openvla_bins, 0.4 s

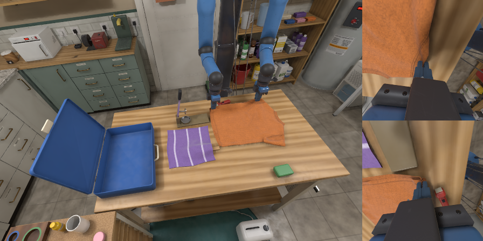R 211 -90 1087, 8 64 76, -13 -75 65, 3. L 515 -146 1124, 9 65 76, -13 -75 65, 4. Base. Camera 837, -8 -65 -75

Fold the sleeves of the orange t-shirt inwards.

131 118 131 128 128 128 3 130 118 134 128 128 128 6 128 128 128
